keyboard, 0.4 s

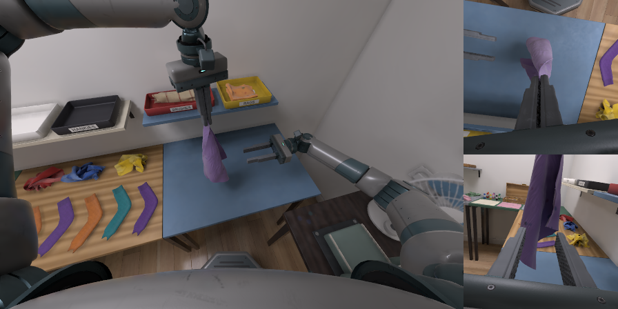R 68 517 401, -97 6 -21, -21 1 98, 47. L -76 303 368, 0 100 0, -85 0 -53, 2. Base. Head 0 52. Camera 807, 0 79 62, 100 0 0

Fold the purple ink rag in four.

L> x1
